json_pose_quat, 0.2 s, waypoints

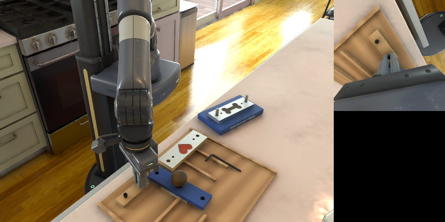R 349 -489 37, 0 0 -100, -86 51 0, 8. Base. Camera 631 -897 609, -37 72 -59, 89 46 0
{"arm": {"position": [0.349, -0.489, 0.037], "rotation": [0.003, -0.493, 0.870, 0.001], "gripper": 0.008}, "base": [0.000, 0.000, 0.000]}

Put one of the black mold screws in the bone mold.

{"arm": {"position": [0.349, -0.488, 0.048], "rotation": [0.004, -0.493, 0.870, 0.003], "gripper": 0.000}}
